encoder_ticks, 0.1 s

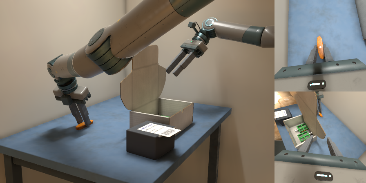R joints 55 10 -43 58 78 -74 -60, 755 33 192, 5 71 -71, 100 -7 0, 62. L joints 44 33 -30 41 70 -66 -67, 751 430 21, 29 -37 -88, -78 -63 0, 26. Torso joints 885. Base. Camera -422 738 412, 89 -41 -22, -42 -91 0
2673,2166,1553,2705,2941,1211,1362,62,2553,2419,1712,2517,2840,1292,1289,26,885,0,0,2048

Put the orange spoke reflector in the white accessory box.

2673,2165,1553,2704,2941,1211,1361,62,2555,2418,1713,2511,2841,1291,1285,13,885,0,0,2048
